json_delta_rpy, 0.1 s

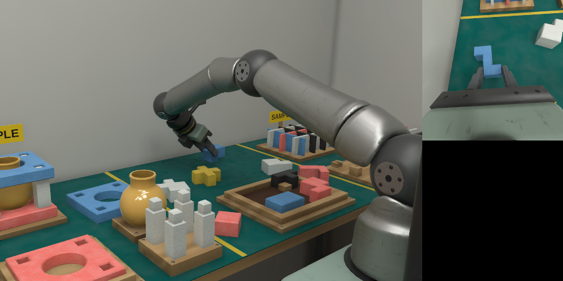R 754 -183 50, 4 -71 -71, -100 -6 0, 42. Base. Camera -258 638 440, 75 -61 -27, -63 -78 2

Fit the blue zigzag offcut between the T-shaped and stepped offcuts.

{"arm": {"position": {"x": -24.1, "y": -0.4, "z": 14.5}, "grip": 0.37}}
